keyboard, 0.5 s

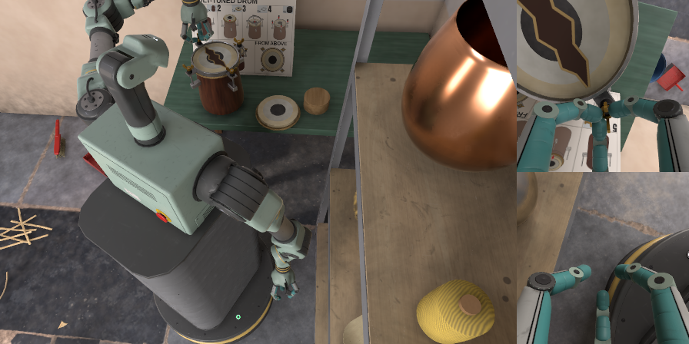R 36 1506 352, 1 91 -42, -94 15 30, 36, tips 0 -26 146, 22 13 147, -22 13 147. L -253 846 1106, 0 100 -1, -81 0 -58, 9, tips 0 16 132, 7 -5 129, -7 -9 130. Base. Camera 1839, -4 85 53, 100 4 0

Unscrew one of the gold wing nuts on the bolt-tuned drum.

L> a3 f1 e21 z12 thumb 0 15 5 index 11 -6 3 middle -9 -15 6
